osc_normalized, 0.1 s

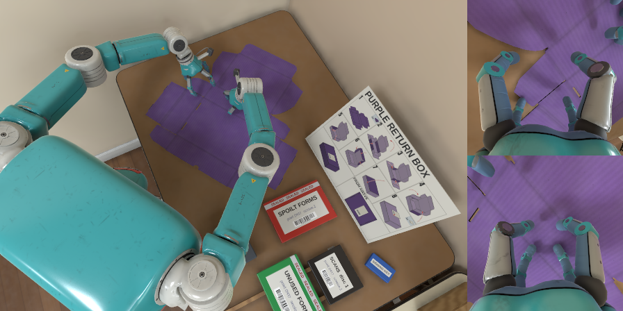R 599 0 24, 13 34 -93, 6 -94 -33, 47, tips 0 -31 123, 32 0 123, 0 29 122, -31 0 123. L 602 161 32, 5 -33 -94, 15 -93 34, 105, tips 0 57 123, 57 0 123, 0 -61 122, -57 0 123. Base. Camera 122 -297 1018, 28 18 -94, 53 -85 -1

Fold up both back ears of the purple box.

[0.000, 0.000, 0.000, 0.000, 0.000, 0.000, -0.04, 0.000, 0.000, 0.000, 0.000, 0.000, 0.000, 0.000, 0.000, 0.000, 0.000, 0.000, 0.000, 0.000, 0.000, 0.000, 0.000, 0.000, 0.000, -0.44, 0.000, 0.000, 0.000, 0.000, 0.000, 0.000, 0.000, 0.009, 0.001, 0.000, 0.000, 0.000, 0.000, 0.000, 0.000]
